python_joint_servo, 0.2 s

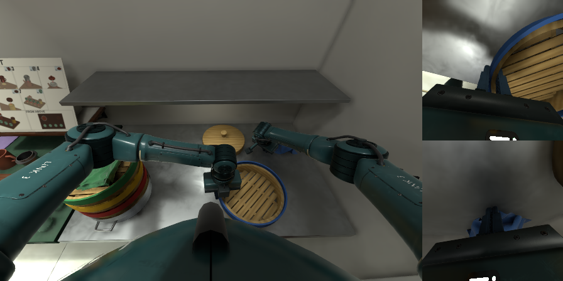R joints 65 21 -94 49 -131 63 -87, 625 -277 15, 31 -35 -88, 75 66 0, 2. L joints 72 9 -101 96 70 -79 -83, 355 -33 82, 0 1 -100, 11 -99 -1, 14. Torso joints 482. Base. Head 0 46. Camera 110 0 612, 70 0 -72, 0 -100 0
right.servo_j([1.131, 0.372, -1.646, 0.849, -2.286, 1.094, -1.511])
right.gripper.move(0.002)
left.servo_j([1.252, 0.158, -1.770, 1.679, 1.227, -1.375, -1.446])
left.gripper.move(0.014)
torso.move(0.482)
base.move(0.000, 0.000, 0.000)
head.move(-0.001, 0.800)

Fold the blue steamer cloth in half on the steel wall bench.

right.servo_j([1.129, 0.370, -1.647, 0.841, -2.286, 1.091, -1.513])
right.gripper.move(0.001)
left.servo_j([1.218, 0.038, -1.778, 1.519, 1.215, -1.343, -1.530])
left.gripper.move(0.001)
head.move(0.002, 0.798)
